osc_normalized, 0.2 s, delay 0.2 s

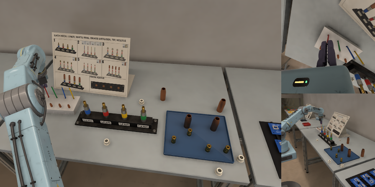R 712 352 109, 17 19 -97, 64 -77 -4, 3. Base. Camera 48 -173 717, 71 6 -70, 6 -100 -3

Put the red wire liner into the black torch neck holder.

[0.001, 0.002, 0.011, 0.000, 0.000, 0.000, 0.99, 0.000, 0.000, 0.000]
